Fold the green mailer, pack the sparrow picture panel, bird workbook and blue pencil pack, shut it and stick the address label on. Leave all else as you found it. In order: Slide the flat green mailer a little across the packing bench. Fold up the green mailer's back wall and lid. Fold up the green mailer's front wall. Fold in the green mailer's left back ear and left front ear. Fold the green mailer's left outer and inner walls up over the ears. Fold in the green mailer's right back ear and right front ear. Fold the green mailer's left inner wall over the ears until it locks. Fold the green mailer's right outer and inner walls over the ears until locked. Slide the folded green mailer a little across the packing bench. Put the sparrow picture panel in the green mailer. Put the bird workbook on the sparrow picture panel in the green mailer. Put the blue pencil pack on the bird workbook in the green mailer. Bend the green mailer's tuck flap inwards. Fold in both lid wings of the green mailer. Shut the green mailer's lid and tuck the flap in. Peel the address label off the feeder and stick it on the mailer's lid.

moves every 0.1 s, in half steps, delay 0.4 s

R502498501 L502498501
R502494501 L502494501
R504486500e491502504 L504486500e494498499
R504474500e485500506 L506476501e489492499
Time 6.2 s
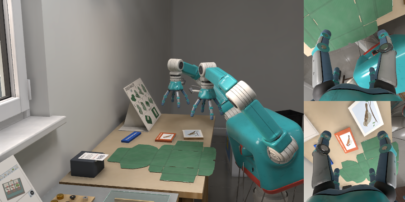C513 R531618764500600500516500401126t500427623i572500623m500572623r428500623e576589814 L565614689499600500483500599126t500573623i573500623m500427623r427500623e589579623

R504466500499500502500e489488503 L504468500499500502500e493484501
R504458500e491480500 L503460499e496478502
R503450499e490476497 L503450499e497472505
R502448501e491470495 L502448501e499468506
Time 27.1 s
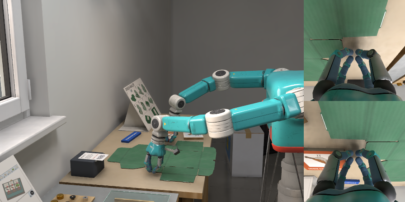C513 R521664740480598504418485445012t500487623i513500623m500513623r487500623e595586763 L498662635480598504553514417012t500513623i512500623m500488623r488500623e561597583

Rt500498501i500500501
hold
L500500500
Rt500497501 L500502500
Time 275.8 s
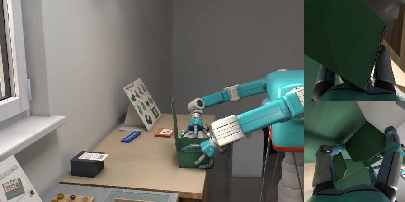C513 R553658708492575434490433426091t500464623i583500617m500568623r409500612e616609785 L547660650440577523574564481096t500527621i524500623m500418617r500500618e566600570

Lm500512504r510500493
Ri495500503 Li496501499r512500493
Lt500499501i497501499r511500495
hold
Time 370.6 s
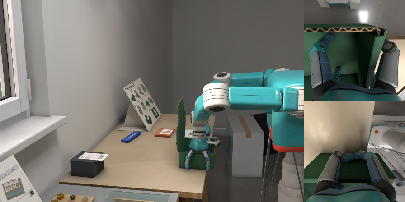C513 R562664706501600500556500417011t500495618i506500620m500519618r481500618e597589766 L551664653499600496556497417114t500564623i564500623m500436623r436500623e559575593

hold
R501518494
R501512494
R499506493
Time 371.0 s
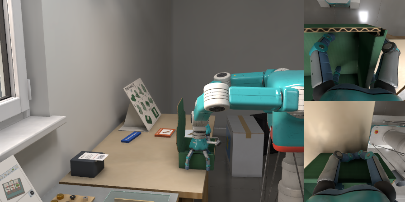C513 R562664706501600500556500417011t500495618i507500619m500519618r481500618e597590766 L551664653499600496556497417114t500564623i563500623m500436623r436500623e559575593

R499500493
hold
Li500500501
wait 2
Rt500516487i472500474m500478487r522500488
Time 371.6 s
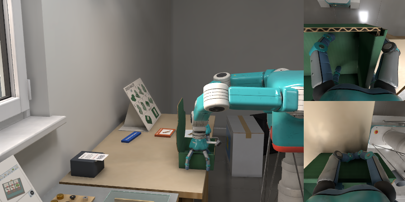C513 R562664706501600501556500417011t500495618i506500620m500519618r481500618e596589766 L551664653499600496556497417114t500564623i564500623m500436623r436500623e559575592

Rt500503496i487500489m500487495r512500496
Rt500487503i509500501m500500503r499500503
Rt500481505i518500504m500506505r494500505
Rt500480505i520500504m500507505r492500505
Rt500488503i518500503m500506503 Li500500499
Rt500497501i507500501m500502501r498500501
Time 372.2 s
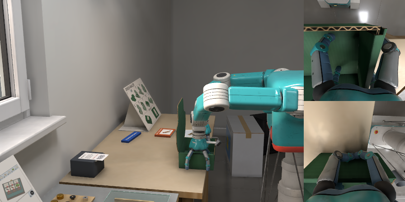C513 R562664706501600501556500417012t500494618i507500620m500519618r481500618e596589766 L551664653499600496556497417114t500564623i564500624m500436623r436500623e559575592

Rt500501500i501500500
Rt500502500i497500500
hold
hold
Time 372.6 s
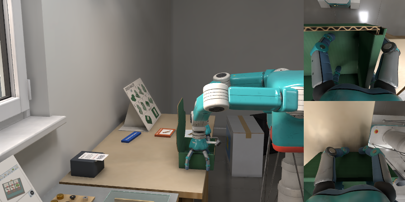C513 R562664706501600500556500417037t500474623i525500623m500524623r475500623e596590765 L551664653499600496555497417114t500564623i564500624m500436623r436500623e559575592

hold
R502476501t500496500i504500500m500504500r496500500e499480502
R500452500t500491500i509500500m500509500r492500500 Li500500501
R500430500r492500500
R500420496
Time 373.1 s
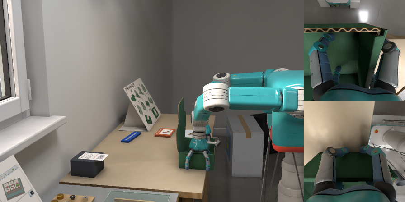C513 R562664706501600500556500417036t500475623i525500623m500525624r475500623e596590765 L551664653498600496556498417114t500564623i564500623m500436623r436500623e559575592

R488434477
R479460460
R486488469
R494506490
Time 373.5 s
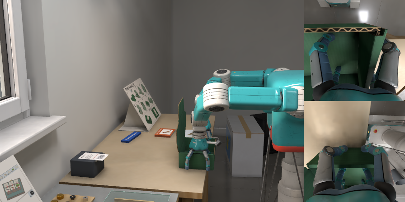C513 R562655706501600500556500417050t500468623i531500623m500531624r469500623e596584766 L551664653499600496555498417114t500564623i564500623m500436623r436500623e559575593

R500512500 Li499500500m500500501
R502510501
R500508500
R500510500 Lm500501500
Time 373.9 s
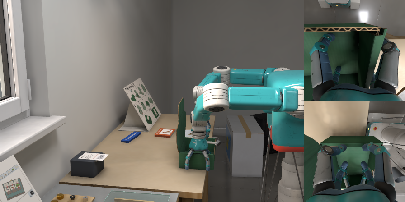C513 R558646700501600500556500417054t500466623i534500623m500534624r467500623e594579761 L551664653499600496555498417114t500564623i564500623m500436623r436500623e559575593

R502512501 Lm500500499
R502514501
R501514503
hold
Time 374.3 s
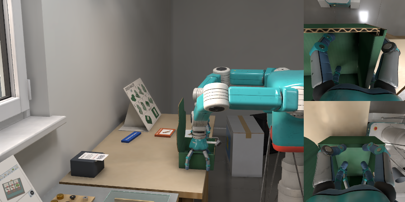C513 R558648700501600500556500417054t500466623i534500623m500534624r466500623e594581761 L551664653499600496556498417114t500564623i564500623m500436624r436500623e559575592

Lm500500501
hold
Lm500501501
R502514501
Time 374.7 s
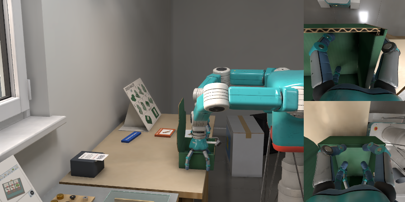C513 R558648699501600501556500417054t500466623i534500623m500534624r466500623e594581760 L551664653499600496556497417114t500564623i564500623m500436623r436500623e559575593

hold
R501508503t500500501i499500502
R501500503
R501492503 Li500500501
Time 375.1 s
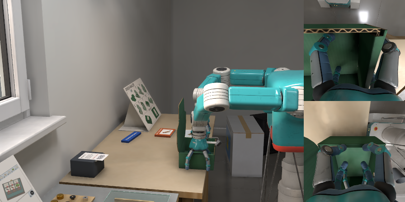C513 R558648699501600501555500417054t500466623i534500623m500534624r466500623e594581760 L551664653499600496556497417114t500564623i564500623m500436623r436500623e559575593

R502486501
hold
R500494500i500500499
R500496500
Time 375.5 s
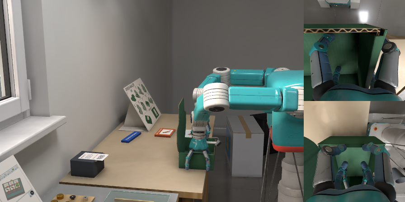C513 R558648700501600501556500417054t500466624i533500624m500534624r466500623e594581760 L551664653499600496556497417114t500564623i564500623m500436623r436500623e559575593

hold
L504504498t500496500i497500500m500505501r504500500
L504494498t500488500i489500500m500512500r511500500
L503480499r511500500
L502456501t500491500i489500500m500512500r511500500
L502436501i490500500m500511500r511500500
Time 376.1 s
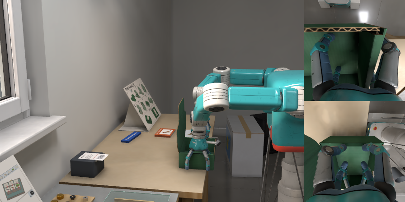C513 R558646700501600500556500417054t500466624i533500624m500534624r466500623e594580761 L551664653499600496555497417114t500564623i564500624m500436623r436500623e559575592

L500424500t500497500i490500500m500505500r504500500
L502424501t500496500i496500500m500505500r505500500
L501442503503500499500t500493500i496500500m500503500r504500500
L501466507t500495500i488500499m500514499r514500499
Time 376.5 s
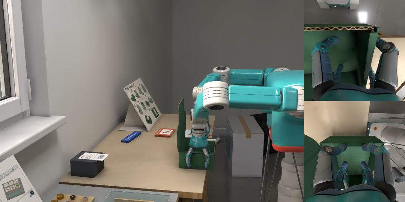C513 R558646700501600500556500417054t500466624i533500623m500534624r466500623e594580761 L551660653499600495555496417091t500552623i553500624m500447623r447500623e559572592

L499484518505498498500t500501500i498500500m500502500r502500500e502490505
L498494531508498498500t500496499i495500499m500506499r505500499
L499504522t500499500i504500500m500495500r496500500
L501512507t500498500
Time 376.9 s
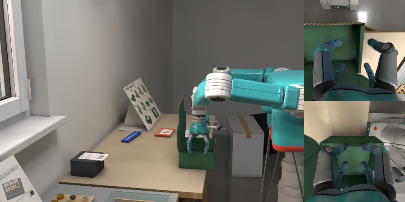C513 R558646700501600500556500417054t500466624i533500623m500534624r466500623e594580761 L551645653499600496555497417080t500547623i546500624m500454623r454500623e560564589

L503512499
L503510499m500498500r498500500
L501508498
L501506498
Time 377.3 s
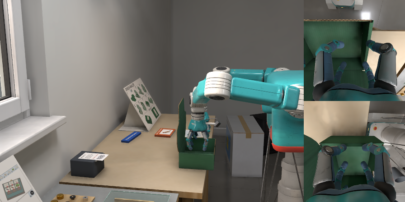C513 R558646700501600500556500417054t500466624i533500623m500534624r466500623e594580761 L550644658501600499556499417070t500544623i540500623m500460623r460500623e560564591

L501508498
L503508499r498500500
hold
L501508498r497500501
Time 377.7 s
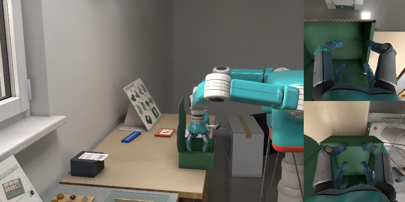C513 R558646700501600500556500417054t500466624i533500623m500534624r466500623e594580761 L550646658500600499556499417074t500544623i543500623m500456623r458500623e560565592

hold
hold
L502510497r496500501
L502512497
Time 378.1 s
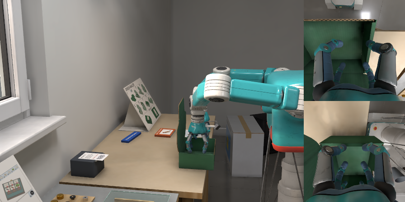C513 R558646700501600500556500417054t500466624i533500623m500534624r466500623e594580761 L550647658500600499556499417074t500544623i543500623m500456623r458500623e560566592

L502514497
L502516497r495500501
Lt500498501
hold
L502516497r494500501
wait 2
R498494487t500498500i503500500m500502500r498500500 L502504497t500496500i497500500m500503500r501500500
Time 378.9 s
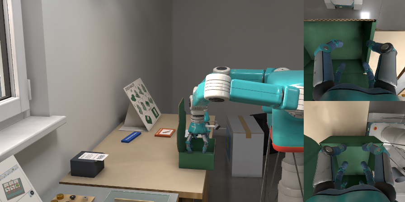C513 R559646700501600500556500417054t500466624i533500623m500534624r466500623e594580761 L550647658500600498556498417075t500544623i543500623m500456623r458500623e560566593

R494492474t500489500i511500500m500510500r489500500 L502492497t500489500i495500500m500505500r504500500
R491492458492500502500t500481500i519500500m500519500r481500500e492498477 L500478491t500493500r505500500
R492496445485500503500t500476500i525500500m500525500r475500500e491506474 L499468486506500501500t500495500i495500500m500505500r505500500
R489498439482500504500t500481499i520500499m500520499r480500499e490514469 L498474476514500499500t500497500i495500500m500505500r505500500
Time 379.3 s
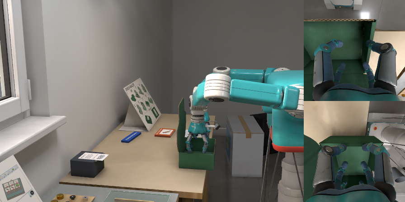C513 R559646700501600500556500417054t500466624i533500623m500534624r466500623e594580761 L550647658500600498556498417075t500544623i543500623m500456623r458500623e560566593

R488502436482500504500i512500499r488500499 L494488462523500497500i495500500m500505500r505500500
R489510443486500504500t500496499 L491502442531500494500t500494499i492500499m500507499r508500499
R492520454490500501500 L491508435535500495500t500483494i476500492m500523493r524500492
R495534460493500501500 L495514456524500495500t500501500i499500500m500501500r501500500
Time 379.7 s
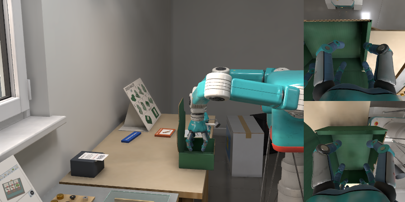C513 R556645691500600494556495417087t500449624i550500624m500550624r450500624e592580756 L550643657500600500556500417062t500536623i539500623m500461623r462500623e560564589

R496546466495500502500 L501518487508500498500t500505501i505500501r495500501e505512482
R497548473495500502500 L501518503e497502505
R497538473496500502500 L502514501e496508507
R498530471 L502512497e498510499
